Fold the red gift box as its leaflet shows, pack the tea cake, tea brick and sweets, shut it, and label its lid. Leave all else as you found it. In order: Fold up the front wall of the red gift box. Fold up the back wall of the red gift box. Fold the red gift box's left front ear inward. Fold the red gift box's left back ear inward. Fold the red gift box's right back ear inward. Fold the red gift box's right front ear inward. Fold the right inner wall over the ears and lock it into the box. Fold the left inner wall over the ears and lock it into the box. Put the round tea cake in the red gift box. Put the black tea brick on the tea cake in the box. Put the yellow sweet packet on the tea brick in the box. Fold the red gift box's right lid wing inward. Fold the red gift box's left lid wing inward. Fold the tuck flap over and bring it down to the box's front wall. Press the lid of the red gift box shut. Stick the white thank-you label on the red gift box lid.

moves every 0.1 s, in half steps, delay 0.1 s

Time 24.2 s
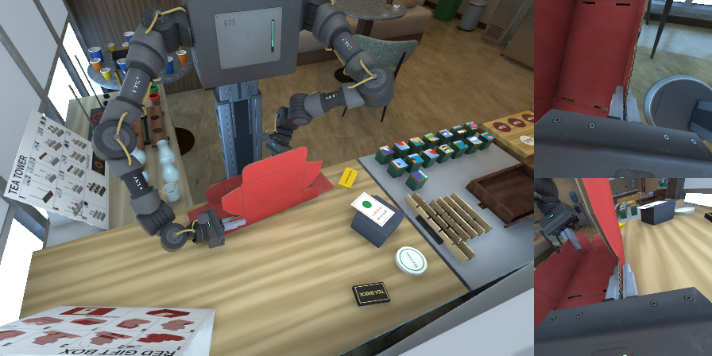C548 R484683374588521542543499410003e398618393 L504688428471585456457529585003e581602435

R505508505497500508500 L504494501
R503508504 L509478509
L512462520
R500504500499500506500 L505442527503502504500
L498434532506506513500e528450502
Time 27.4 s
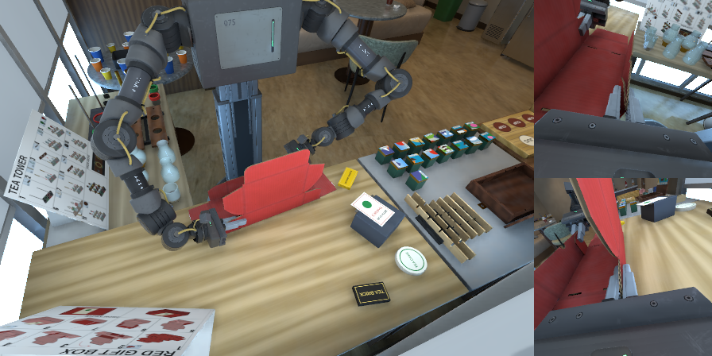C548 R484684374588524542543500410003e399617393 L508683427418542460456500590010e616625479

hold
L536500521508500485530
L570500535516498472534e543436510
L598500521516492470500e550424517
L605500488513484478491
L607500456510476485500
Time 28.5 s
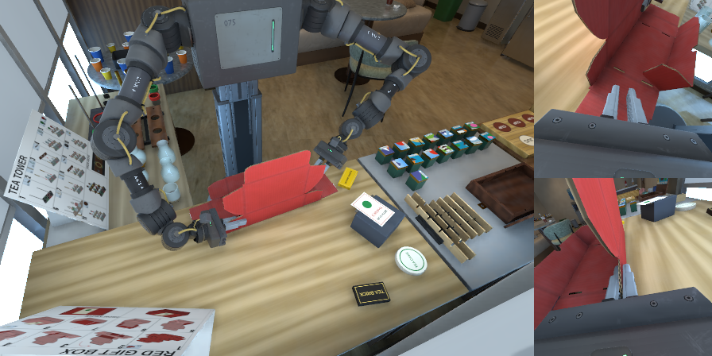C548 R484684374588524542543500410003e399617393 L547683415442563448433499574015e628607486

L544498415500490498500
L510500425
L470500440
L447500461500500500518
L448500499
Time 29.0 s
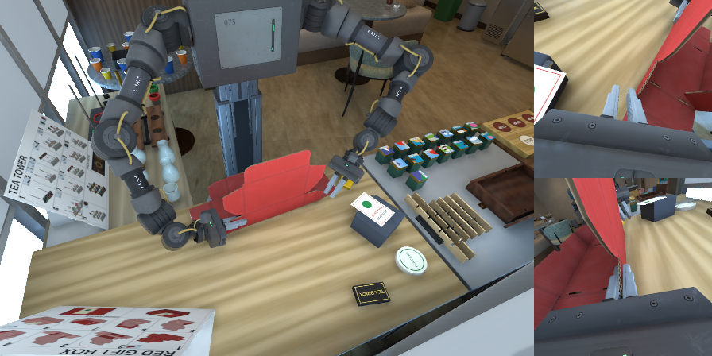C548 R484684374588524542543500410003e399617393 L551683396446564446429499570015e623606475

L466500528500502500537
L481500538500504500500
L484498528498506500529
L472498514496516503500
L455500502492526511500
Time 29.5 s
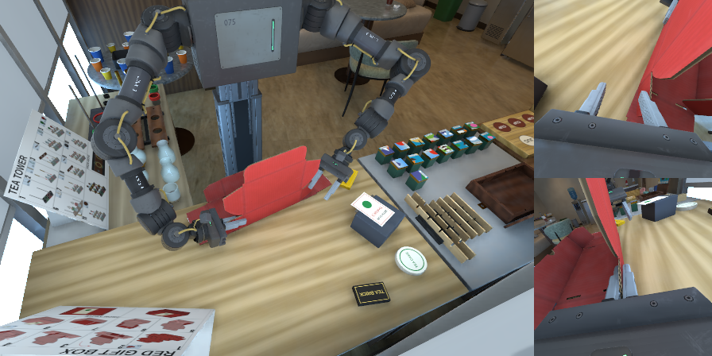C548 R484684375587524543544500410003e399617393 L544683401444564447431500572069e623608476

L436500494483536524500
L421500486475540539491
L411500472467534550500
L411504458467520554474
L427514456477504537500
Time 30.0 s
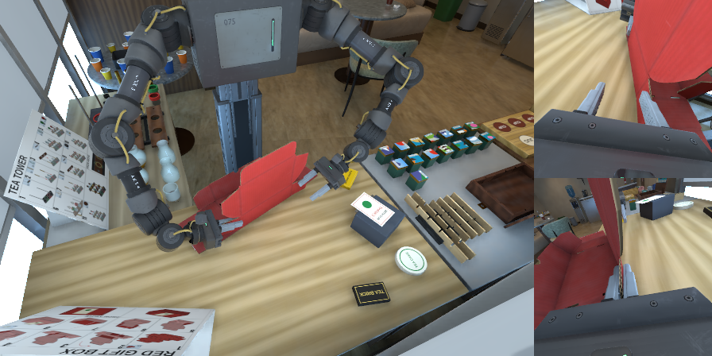C548 R481683372587526541542500409005e398616393 L532681400415536461457497590054e615619472

L446516463485494518476
L491500479
L497502492496496501481
L504498497
L503498496500498500491
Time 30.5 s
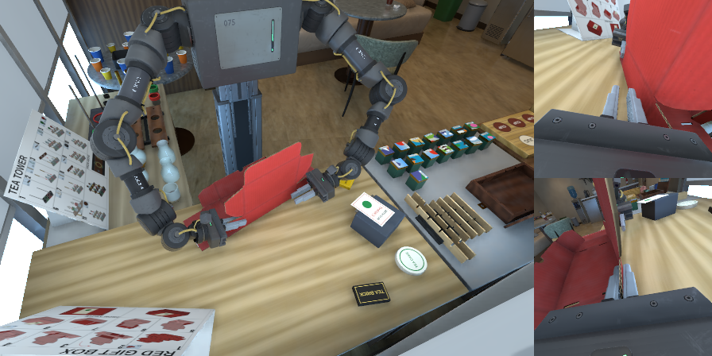C548 R484684375587525543544500410004e399616392 L524683394412522459458499591009e608626470

hold
L500500500
L500500502
hold
hold
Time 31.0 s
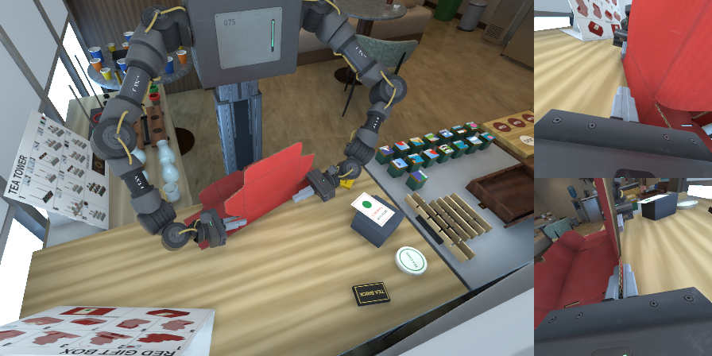C548 R484684375587525543544500410004e399616392 L524683394412523458457499590000e608626470

hold
L526500501503500492500
L552500503508498483500
L576498506516484472500e552436515
L581500511521468464510
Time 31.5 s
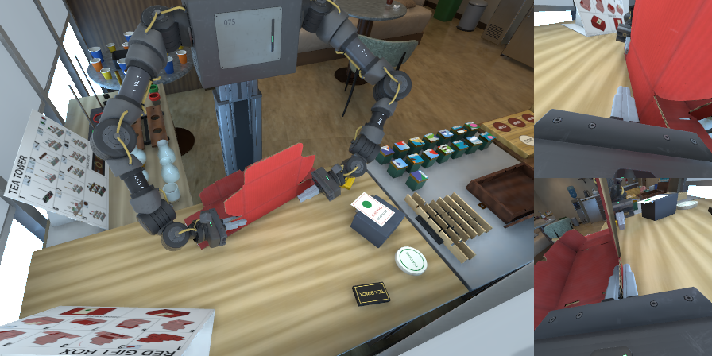C548 R484684374587525543544501410003e399617392 L532683394417534456453499588000e614620471

L581500513523444465508
L575502516524426471510
L564504523518410484500
L553506525509410493500e504540549
L536510521504436497500
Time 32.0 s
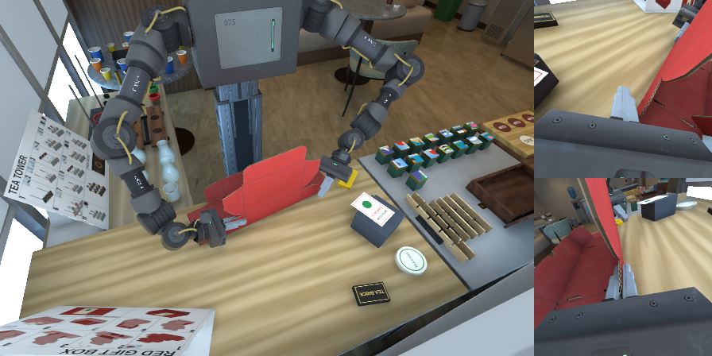C548 R484684375587525542544501410003e399617392 L549684399463557427411499545010e623617484

L517504508
L504502499500492500500
hold
L498500500500500500500
hold
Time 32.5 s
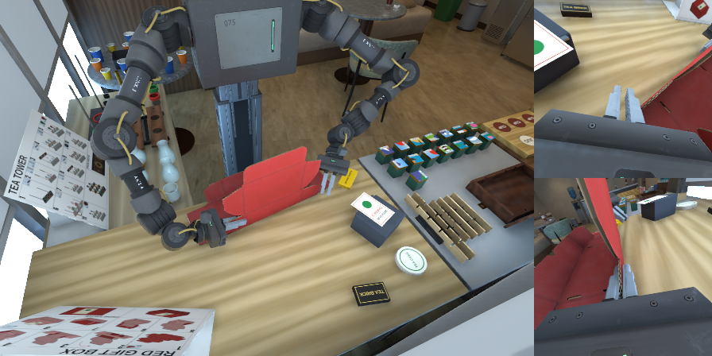C548 R484684374587525542544501410003e399617392 L552684400473558423405499533010e622619485

hold
hold
hold
L494502503498472500500
L489504511498446500500
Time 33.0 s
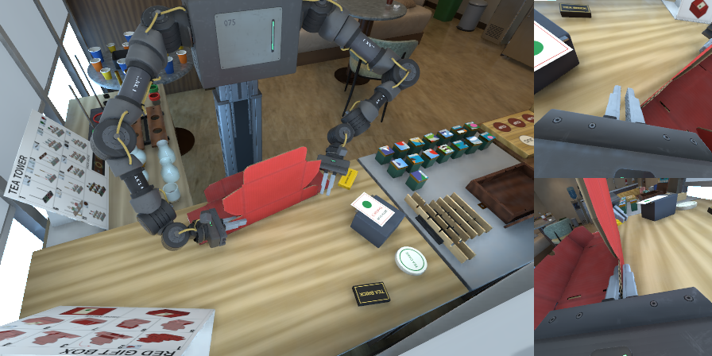C548 R484684374587525542544501410003e399617392 L552684400477557421404500528010e621621485

L483508524500454500500
L486504528
L486502526
L487502524500498500500
L482500518
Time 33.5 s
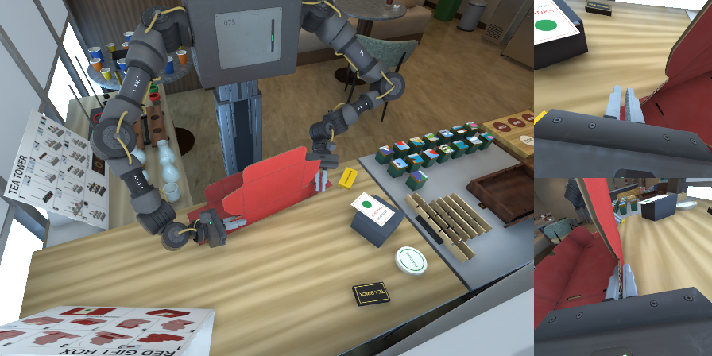C548 R484684374587525542544500410003e399617392 L548685406493557418400500508010e614633487

L476500513
L473500508
L471500508
L471500508e477522491
L473500508e477520491
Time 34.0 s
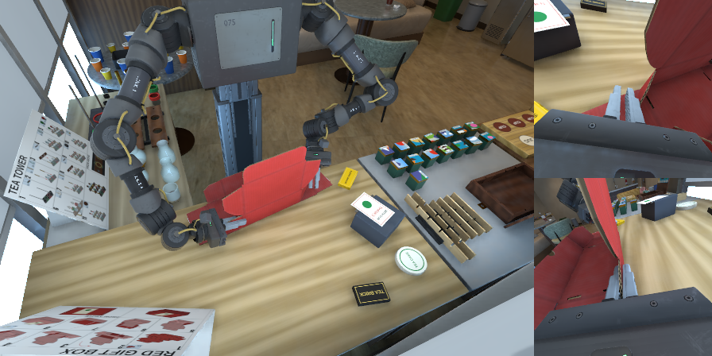C548 R484684374587525542544501410003e399617392 L541685409494557418400500508010e609638487

L483500506
hold
hold
hold
L500500500
L500500502500502500522
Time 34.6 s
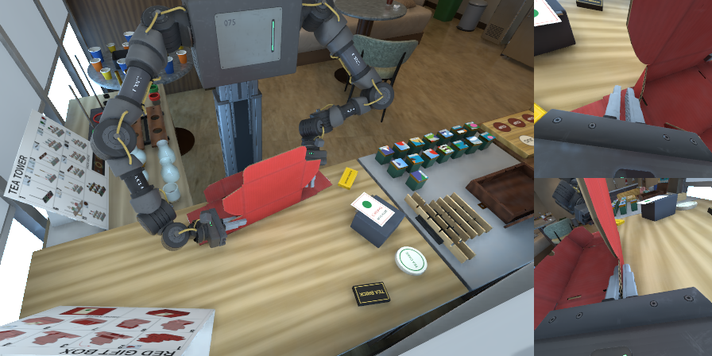C548 R484684374587525542544500410003e399617392 L539685409494557418400500507010e607640486

L498498514498506500500
L497496522496514499540
L495494509490530501540
L493494489485548504540
L486494472483562508530
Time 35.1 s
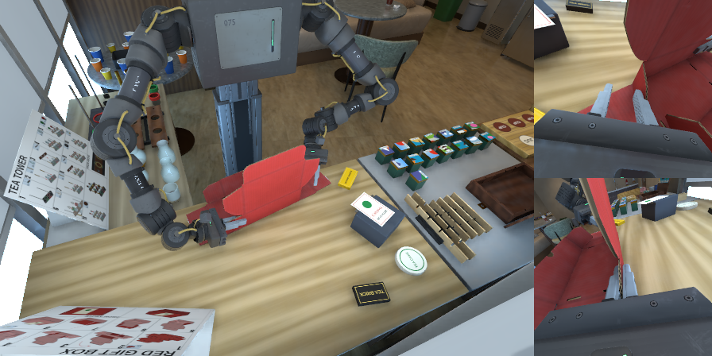C548 R484684375587525542544500410003e399617392 L538684411478552417404501526053e615633488

L474496468483572510518e538424469
L458494464480578514500e516442454
L447494461477582519489e490464436
L439496456479576523500
L444496452480568526476
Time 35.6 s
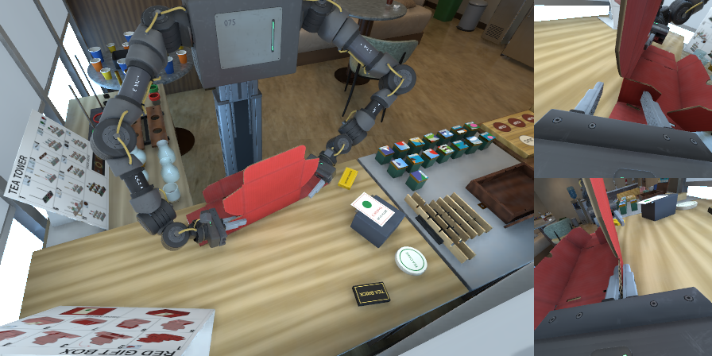C548 R484684374587525542544501410003e399617392 L528683401425532441438500579060e616622476

L463498459489546519500
L486496468495524507476
L500498482
L503498490500500500480
L505500495
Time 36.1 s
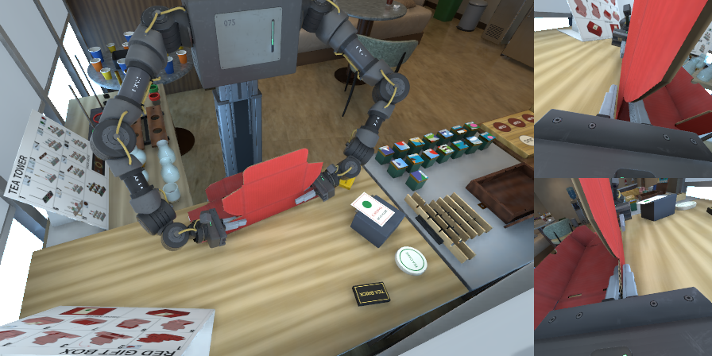C548 R484684374587525542543501410003e399617392 L524683394412523458457500590009e609623467

L503500494500500500491
hold
L500500498
hold
hold
hold
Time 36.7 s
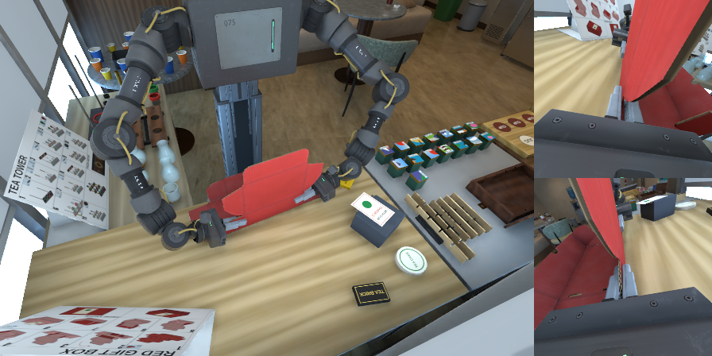C548 R484684374587525542543500410003e399617392 L524683394412523459458500591008e608623466

R498500500498498500531 L500502500500496498500
R496498497497498504500 L500506500
R491496495492500517500
R481494487484506532500
R466496483483518540500e456400478 L500502500501500496500
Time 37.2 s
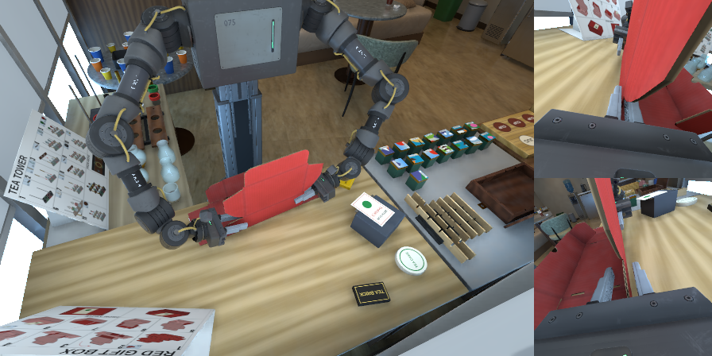C548 R483683373585536540542500409034e397608389 L524684394412523458457500590008e608623467

R454500480484528542500e436416496
R444500479489532539500e428442511
R439498474490532533500e431460519
R426500468493528523500e432478525
R420500463496522512481
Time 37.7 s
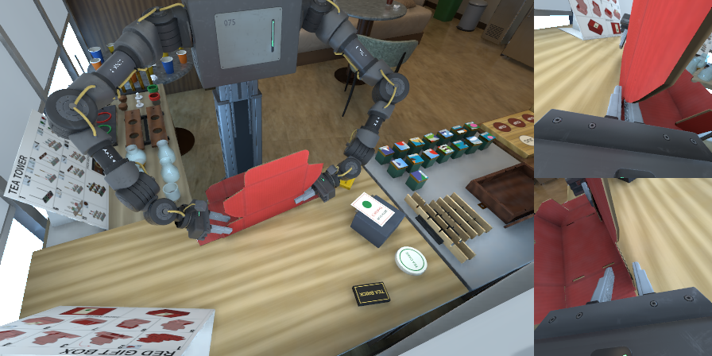C548 R469683367576563514518500402034e381594392 L524684394412524458457500590008e608623466

R442500450499516504500
R478500439500510502500
R519500448
R546502472
R560500502
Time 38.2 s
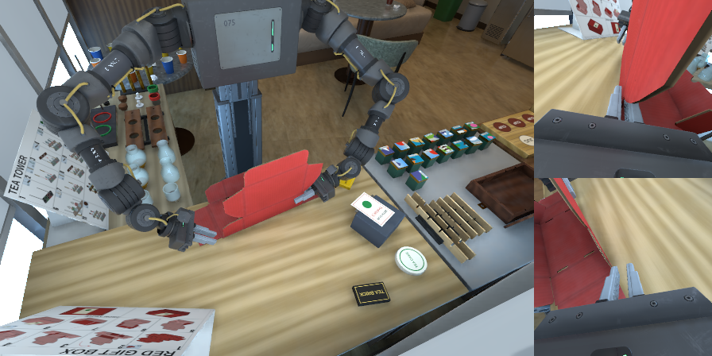C548 R465683356576565508511500401015e382595391 L524684394412524458457499590008e609623466

R558500522500500500518
R528498536
R498500542500498500537
R483500536500496500500
R490500531500492498531
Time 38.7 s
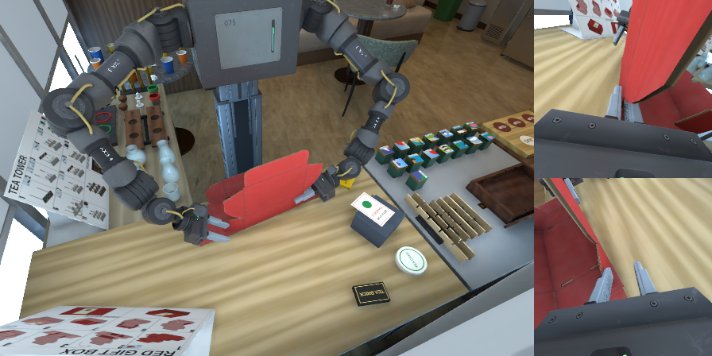C548 R471683364576565509512500401051e382595392 L524684394412524459457500590008e608623466

R506500529501484494500
R523500537504474486500
R543500544508464471500
R556502550514458457490
R568502547519466446500
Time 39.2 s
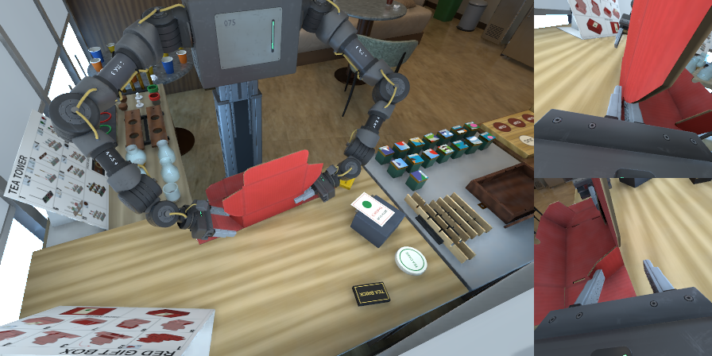C548 R477683373582549530534500406069e387602391 L524684394412524459458500591008e609623466

R570500537523478445473
R550502521517490462500
R528500504506498483472
R513498494
R507500493500502500480
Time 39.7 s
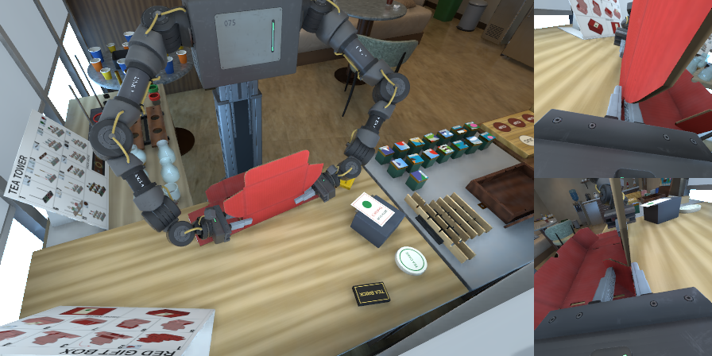C548 R488683377588523543544499410022e397618393 L524684394412524459457500590008e609623466

R505500495
hold
R502500498
hold
hold
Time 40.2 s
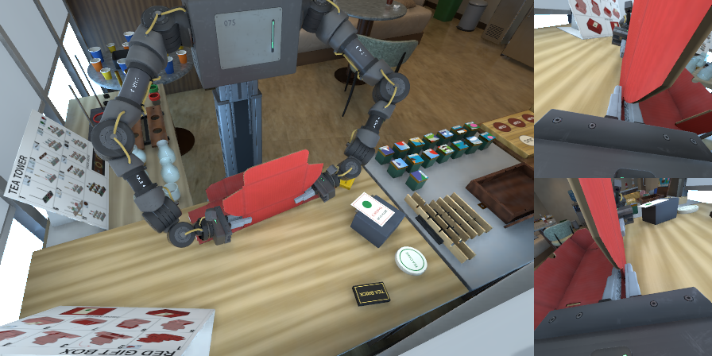C548 R488683376588523542543500410009e398619393 L524684394412524459457500590008e609623466

hold
R477500491494506517531
R452500482487514535535
R430498479482520544500
R423500490482520542500
R418500511485512534500
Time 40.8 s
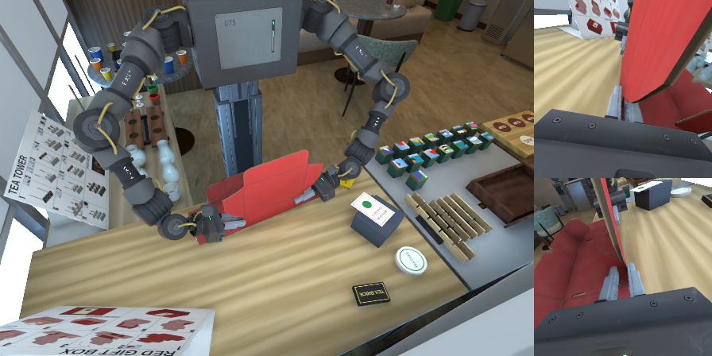C548 R479683374584545531535501406032e386603391 L524684394412524459457500590008e609623466

R413500535490502527500
R408500556494492517500
R406500568496486512471e431470533
R403500574497484508500e428482541
R405500578497486508500e425484549
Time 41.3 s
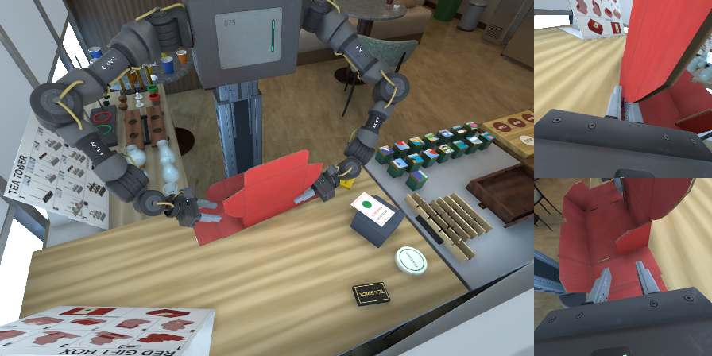C548 R457683385573562528536500407044e369592398 L524684394412524458457500590008e609623466

R414500583499488506500
R428500589499490504500
R458498585e447502548
R492500576
R529500558
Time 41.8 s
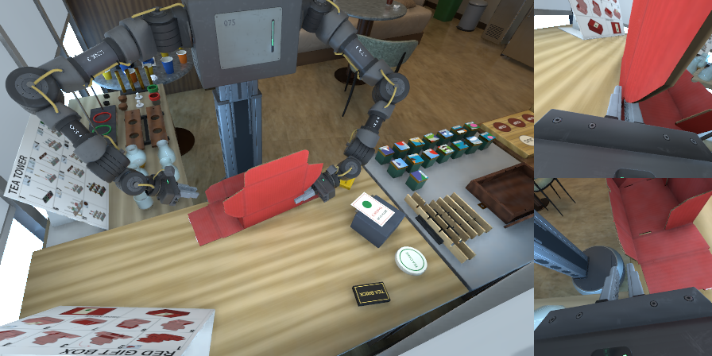C548 R440683406569565533543499410015e355591410 L524684394412524458457500590007e609623466

R553500539502500500518
R556500503
R542500473500500500537
R527500461
R526500469500500500534
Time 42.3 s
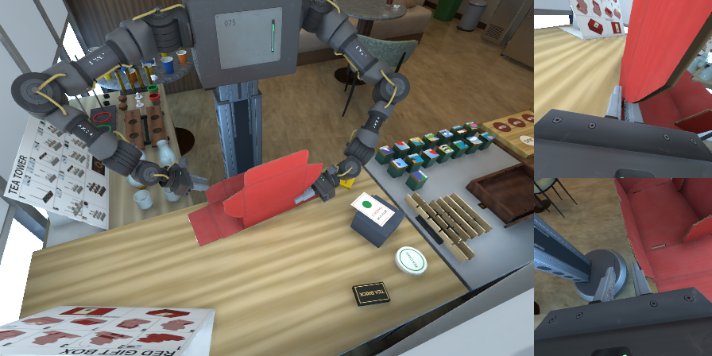C548 R450683409569565533544500410043e360594405 L524684394413524458457500590008e609623466

R533500480502500498500
R546500488503500492500
R559500496506500485500
R568500501511500477490
R573502514514500472500
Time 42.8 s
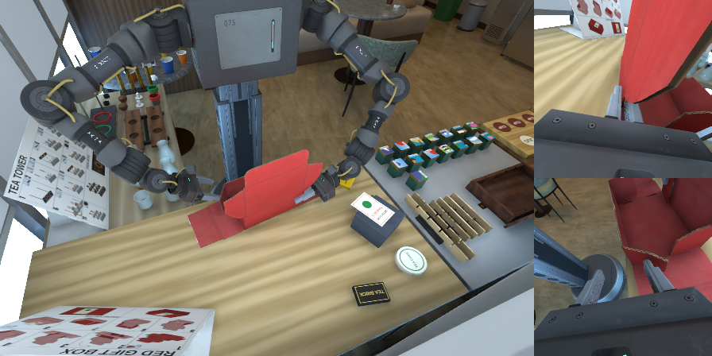C548 R461683405573558535543500410070e367599401 L524684394413524458457500590007e609623466

R570502521514500470474
R545500522511500479500
R520498515503500490476
R505498509500500498500
R499500508500500500480
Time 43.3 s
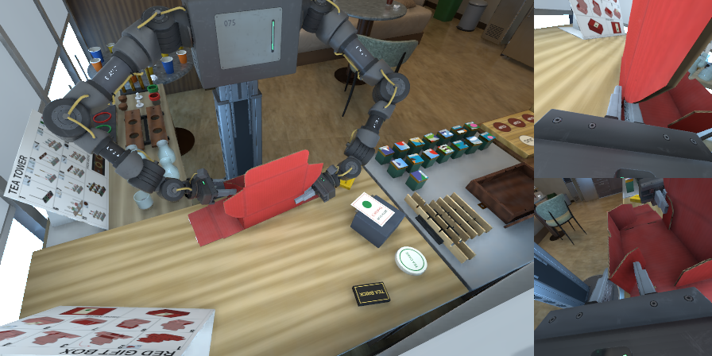C548 R472683409582542539544500410024e372607400 L524684394412524458457500590007e609623466

hold
hold
R500502502500500500497
hold
hold
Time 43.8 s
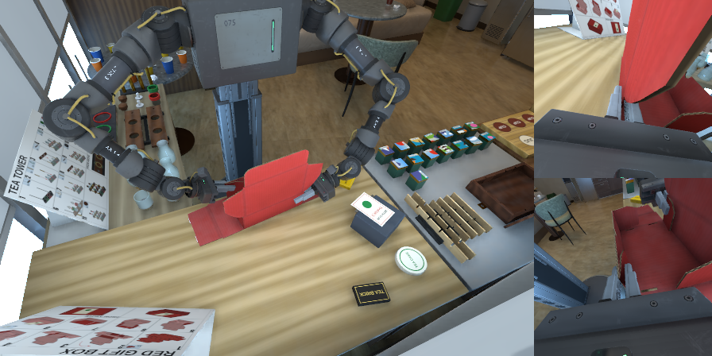C548 R472683409582542539543499410008e371607401 L524684394412524459457499590007e609623466

hold
R498502502502498502500
hold
R498502502502498502505
hold
hold
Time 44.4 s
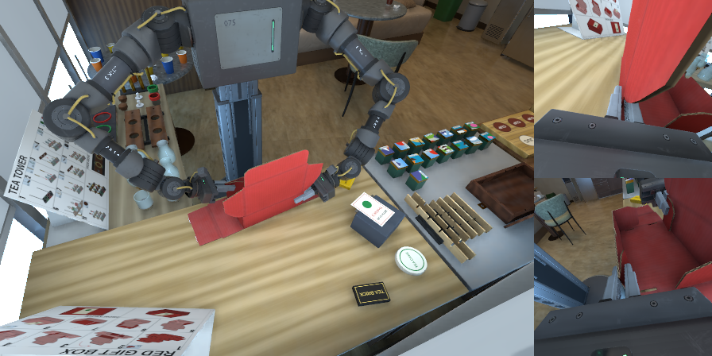C548 R472683410582542539543499410013e372607401 L524684394412524459457499590007e609623466

R500500500500500500496
hold
R500500500500500500496
hold
hold
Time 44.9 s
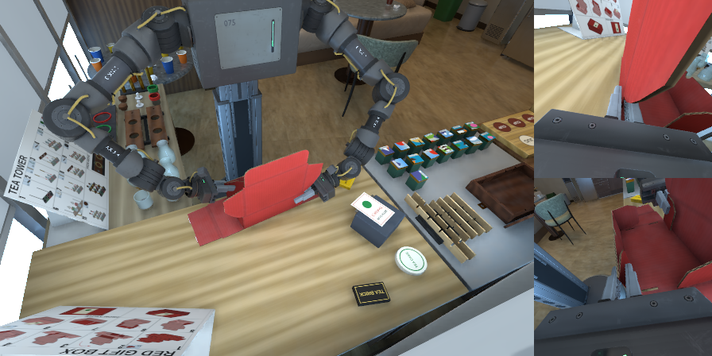C548 R472683410582542539543499410010e371607401 L524684394412524458457499590007e609623466

hold
R463496487496500518530e486462496
R429494470492504533534
R414490452500518546500
R425488440512536548483 L504500499
R445482428524554550500 L502496500497500504500
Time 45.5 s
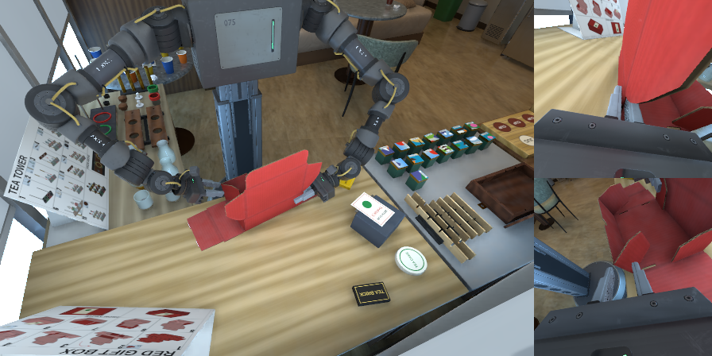C548 R458682402572562530531509406044e364595402 L524684394413524458457500590008e608623466

R456480424530564548500 L504492501495500507500
R460480424534570547500 L506490501493500509500
R460480424534570547500 L506488501493500509500
R457480426534570547500e519460480 L504490503495500509500
R457478426532570547500e530460472 L504490503494500511500
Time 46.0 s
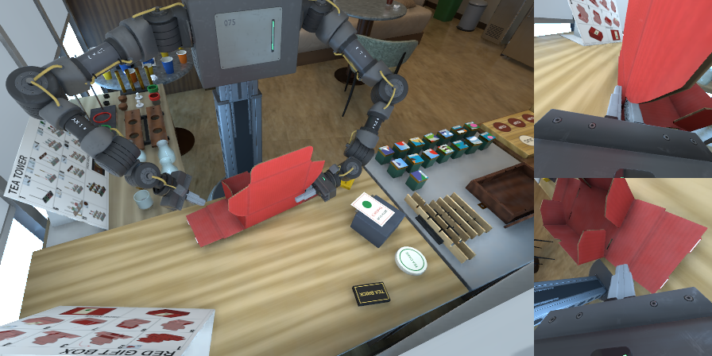C548 R447677383555583514467536413000e363586401 L525681394411517457457500590007e608625469

R457478428532570547500e538462469 L504490503494500511500
R459480432532568545500e549466464 L504490501492500511500
R459498440527560542500 L502492500
R464518453519548537500
R477520473511528526500 L500498500
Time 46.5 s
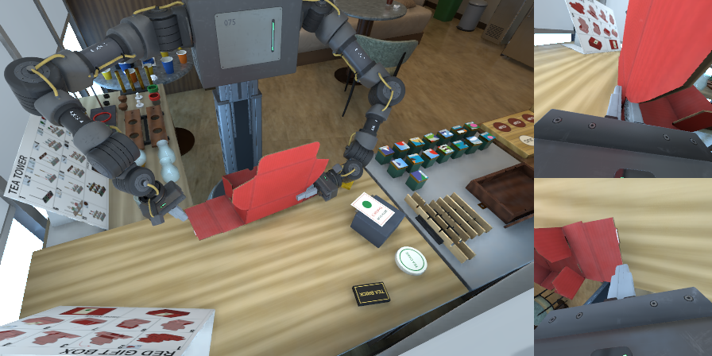C548 R437675367529595512417531454000e374580394 L525680395410510457457500590007e608628470

L500500500
hold
hold
hold
R502534502501500494500
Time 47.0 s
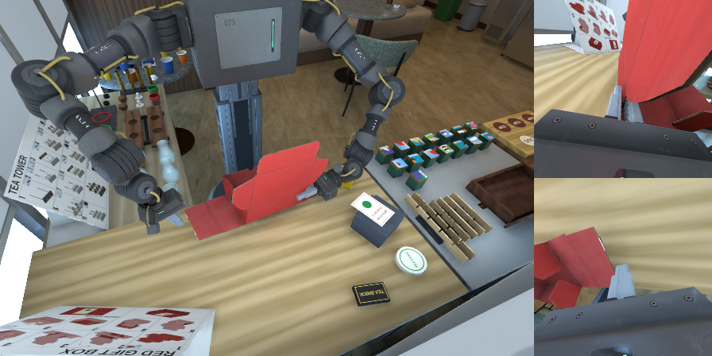C548 R436676366524596513413527458000e377580392 L525680395410510457457500590007e608628470

R507562505504500486500
R524564515512500473500
R546534520515500462500
R552498519507500463500 L500502500500500498500
R549466514496498467500 L498504500501500496500
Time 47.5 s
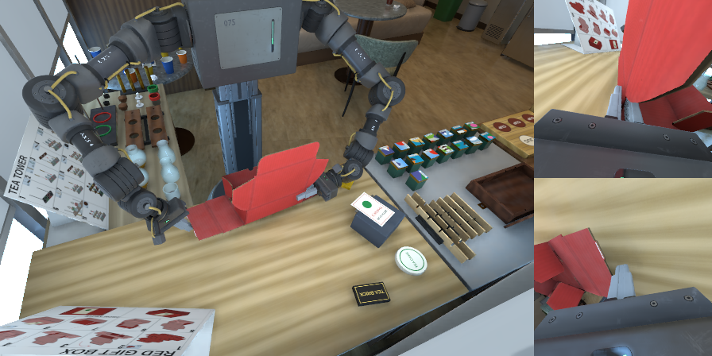C548 R443686369545587520422549462000e375590394 L526680395410510457457500590008e608628470

R545442514490498472500 L494506499503500492500
R544432518485498474500 L492508499503500490500
R546434520483498478500 L490512499506500489500
R549438523480498481500 L492514499506502487500
R557446526480500485500e480490514 L494512497506502487500
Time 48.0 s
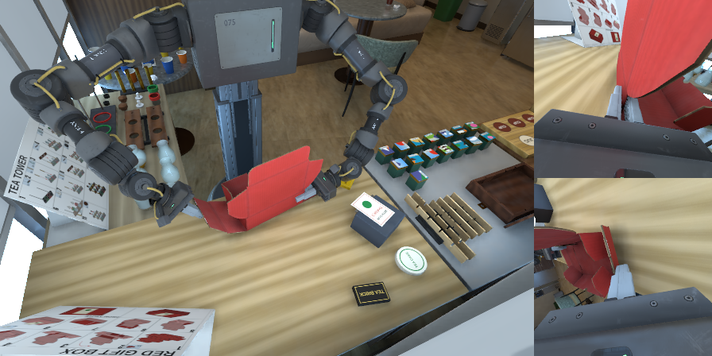C548 R454671373561579510433558453000e366588400 L524682394412519457456500590007e608625468

R565452531478500487500e491490505 L498512498504500488500
R568462533475502491500
R568472533474504495510 L500504500501500496500
R567484531476504499500
R561498526477506503532
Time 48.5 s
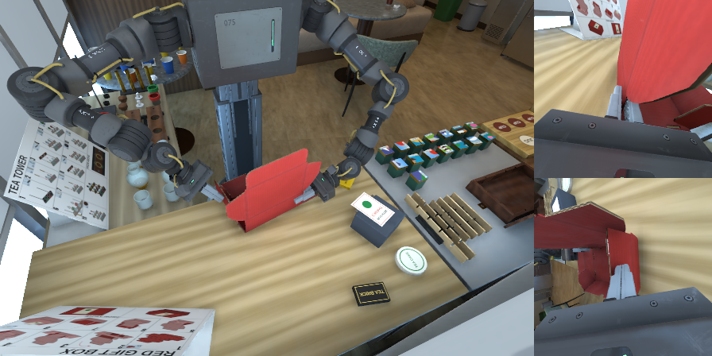C548 R470662381566575493436551443010e367588399 L524684394412524458457500590007e608623467

R548512518483508510500
R535522511486510514531
R524532505492508513500
R520542505495506509518
R514546504497504508500
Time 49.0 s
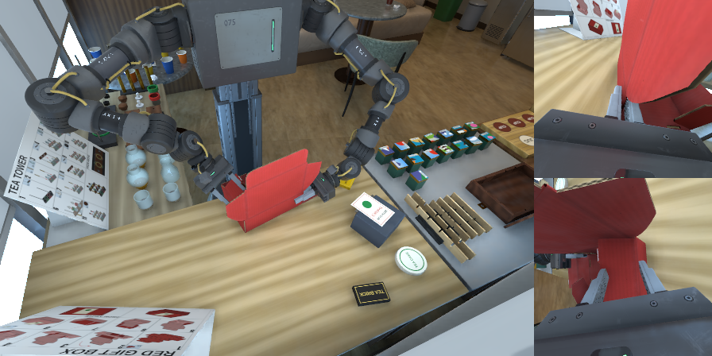C548 R479668384558579481428539442064e379592392 L524684394412524458457500590007e608623467

R512544504497504506500
R508540501e523518493
R506536503e517516496
R504528501e514514498
hold
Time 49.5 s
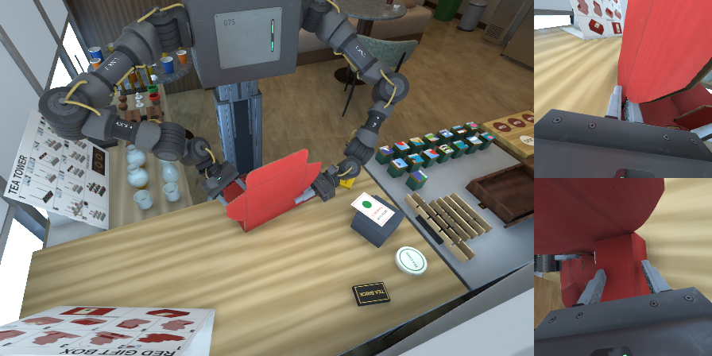C548 R481674385558579479427538443064e382596392 L524684394413524457456500590007e608623467

hold
L501500496509502505500
L503498492519502513500
L506496489526500518500
R502520500499500508497 L508496489522496515525
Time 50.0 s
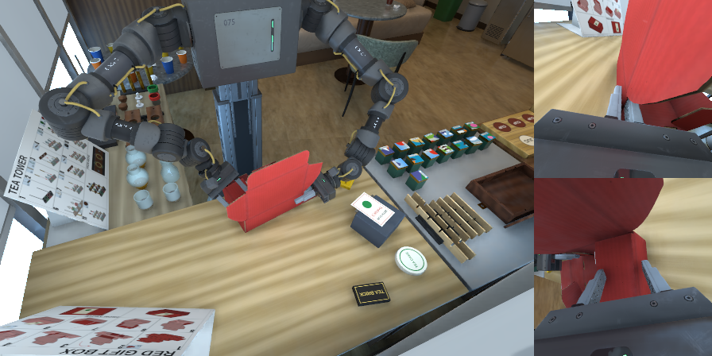C548 R481675385558579479427539443065e382597392 L525684393411523461457488590007e608624466

L513496494496486499500
L524496503472476484531
L536498517472480484500
L545498528485490492504
L552496537496498499500
